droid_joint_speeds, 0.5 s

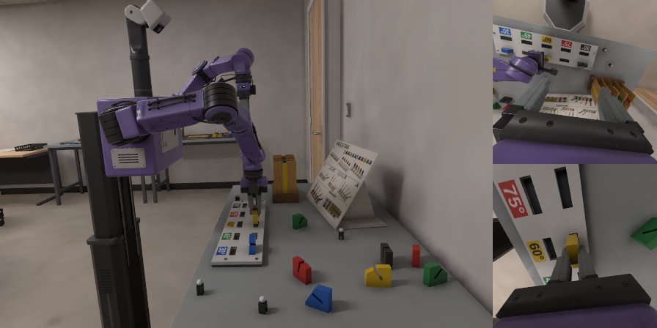R joints 103 8 55 98 82 65 -25, 419 11 69, 0 0 -100, 100 1 0, 18. L joints 153 47 56 116 98 109 -159, 386 176 408, 0 0 -100, 0 100 0, 94. Torso joints 819. Base. Camera 496 -1171 472, -8 98 -19, 100 8 -5

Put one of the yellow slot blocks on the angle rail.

[-0.06, -0.01, -0.03, -0.04, -0.03, -0.05, 0.02, 1.00, 0.00, 0.00, 0.00, 0.00, 0.00, 0.00, 0.00, 0.00, 0.000, 0.000, 0.000, 0.000]
